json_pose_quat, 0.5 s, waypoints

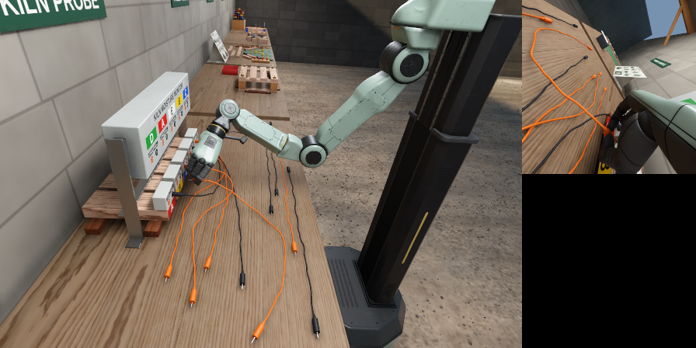R 717 154 85, 43 15 -89, 3 98 18, 1, tips 22 41 129, 25 69 131, 8 54 76, -13 52 68. Base. Camera 535 939 622, -3 -85 -53, -100 0 6
{"arm": {"position": [0.717, 0.154, 0.085], "rotation": [0.219, 0.035, 0.972, 0.083], "gripper": 0.001, "thumb": [0.022, 0.041, 0.129], "index": [0.025, 0.069, 0.131], "middle": [0.008, 0.054, 0.076], "ring": [-0.013, 0.052, 0.068]}, "base": [0.000, 0.000, 0.000]}

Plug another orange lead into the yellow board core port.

{"arm": {"position": [0.742, 0.163, 0.073], "rotation": [0.221, 0.014, 0.971, 0.092], "gripper": 0.000, "thumb": [0.024, 0.051, 0.125], "index": [0.026, 0.060, 0.126]}}
